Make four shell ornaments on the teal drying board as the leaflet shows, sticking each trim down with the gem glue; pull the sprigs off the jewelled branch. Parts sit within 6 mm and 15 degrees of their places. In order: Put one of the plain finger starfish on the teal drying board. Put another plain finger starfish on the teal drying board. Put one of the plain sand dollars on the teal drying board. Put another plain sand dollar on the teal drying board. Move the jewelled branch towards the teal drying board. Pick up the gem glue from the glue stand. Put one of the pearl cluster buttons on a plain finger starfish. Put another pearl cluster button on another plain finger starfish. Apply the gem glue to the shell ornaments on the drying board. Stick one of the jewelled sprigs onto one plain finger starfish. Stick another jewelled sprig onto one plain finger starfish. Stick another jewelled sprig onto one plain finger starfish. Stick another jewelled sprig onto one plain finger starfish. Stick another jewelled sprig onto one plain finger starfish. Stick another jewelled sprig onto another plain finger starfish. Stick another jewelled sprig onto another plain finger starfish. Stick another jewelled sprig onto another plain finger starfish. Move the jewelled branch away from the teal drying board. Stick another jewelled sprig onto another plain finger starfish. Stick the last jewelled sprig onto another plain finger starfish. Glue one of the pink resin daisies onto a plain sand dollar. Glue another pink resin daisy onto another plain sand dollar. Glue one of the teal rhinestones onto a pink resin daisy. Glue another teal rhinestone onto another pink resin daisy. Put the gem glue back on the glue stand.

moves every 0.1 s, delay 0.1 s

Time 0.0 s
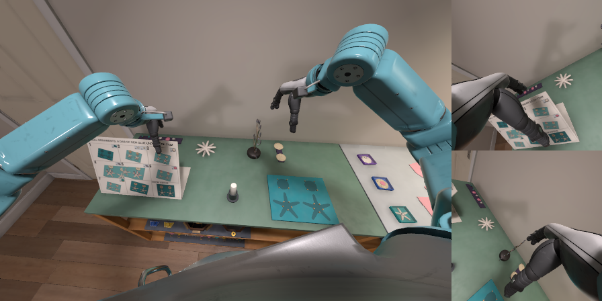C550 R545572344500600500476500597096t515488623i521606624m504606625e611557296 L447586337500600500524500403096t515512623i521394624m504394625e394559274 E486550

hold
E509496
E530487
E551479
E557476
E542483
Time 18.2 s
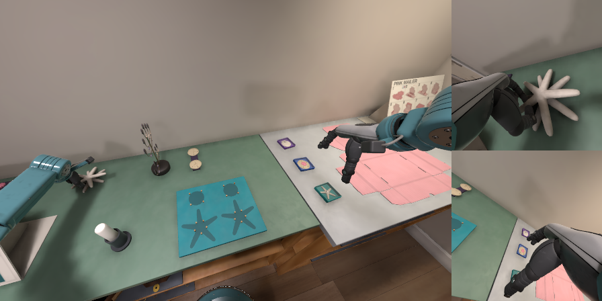C544 R572573316500600500501500600096t515488623i521606624m504606625e626561258 L345637342500600500588500452002t518466606i518443608m506456563e381578257 E500544

L528488491500507500500
L537491488500510500500
L544495485500512499500
L549498484499513499500
L551499483499514500500
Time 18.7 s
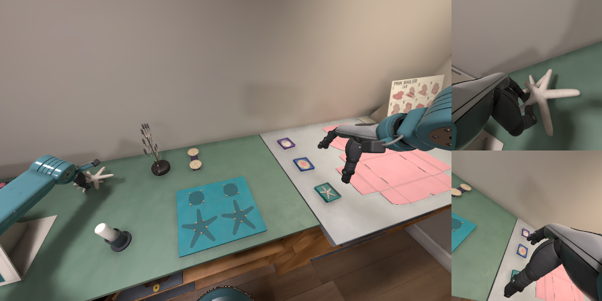C544 R572573316500600500501500600096t515488623i521606624m504606625e626561258 L361633336499600501581501441002t518466606i518443608m506456563e376577248 E500544

L552499483500514499500e494495486
L551499484500513499500e496496490
L551500484499513499500e499500493
L551500483499514499500e501503495
L551499483499514499500e502505497
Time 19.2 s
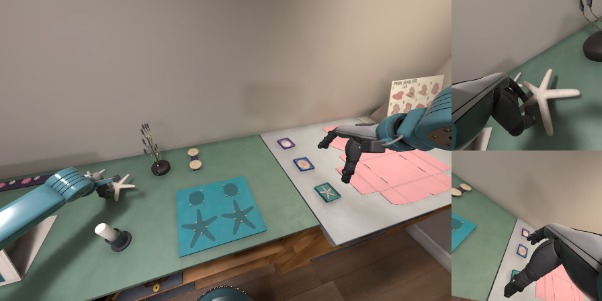C544 R572574316500600500501500600096t515488623i521606624m504606625e626561258 L388632327499600500563501423002t518466606i518443608m506456563e374576241 E500544

L551500484500513500500e504508499
L550499484500513500500e508512501
L551499484500513499500e510514502
L551499484499514499500
L550499484499514500500
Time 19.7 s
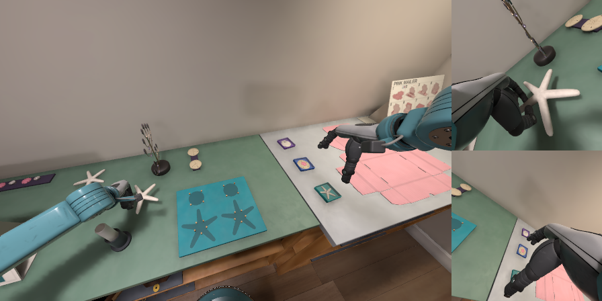C544 R572574316500600500501500600096t515488623i521606624m504606625e626561258 L418632317500600500540500408002t518466606i518443608m506456563e378583241 E500544

L550500483500513500500
L551499483500513499500
L551499484500513499500
L550499484500513500500
L550499484499513500500e524520512
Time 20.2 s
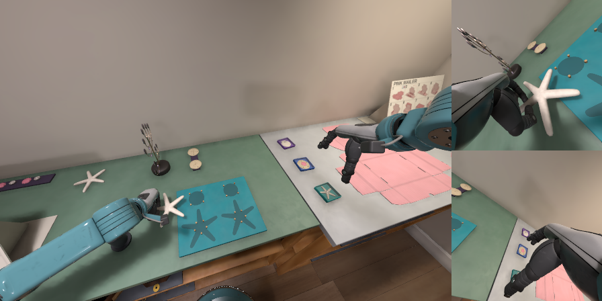C544 R572574316500600500501500600096t515488623i521606624m504606625e626561258 L443631309500600500518500402002t518466606i518443608m506456563e387593243 E500544

L546500485499513500500e524517513
L541502487500511499500e523515509
L534506489500509499500e520512504
L526510492500507500500e516509501
L514512495e508505498
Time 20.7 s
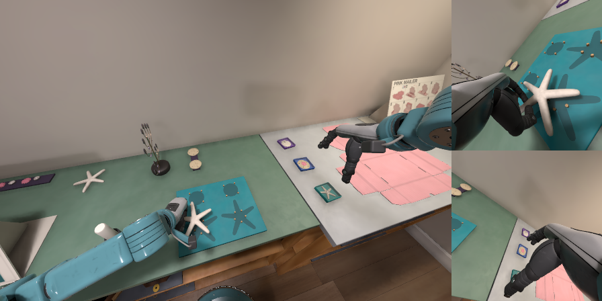C544 R572573316500600500501500600096t515488623i521606624m504606625e626561258 L466632301500600500497500400002t518466606i518443608m506456563e400602248 E500544

L505513498
L501509500
L500504500
hold
hold
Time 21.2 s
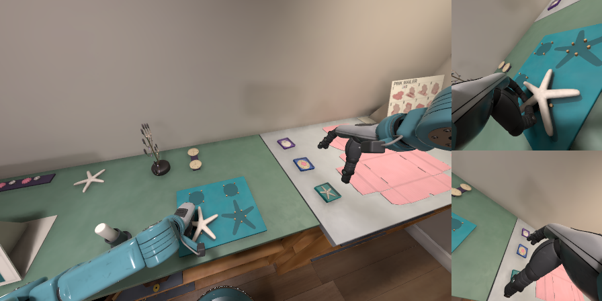C544 R572574316500600500501500600096t515488623i521606624m504606625e626561258 L470637299500600500494500400002t518466606i518443608m506456563e402603247 E500544

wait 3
L500501499
L499503499500498500500
L498504498500497500500
L498505499
L498505499
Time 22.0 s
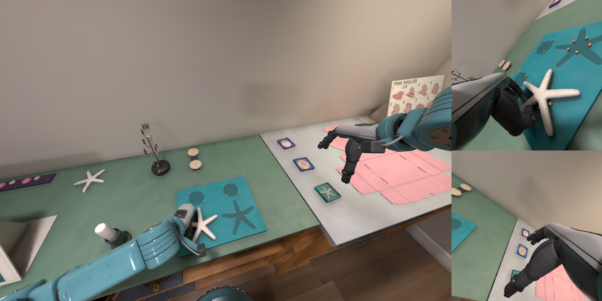C544 R572574316500600500501500600096t515488623i521606624m504606625e626561258 L470638299500600500497500400002t518466606i518443608m506456563e402604246 E500544

L499505499
L500505500
L500505500
L500505500
L500505500
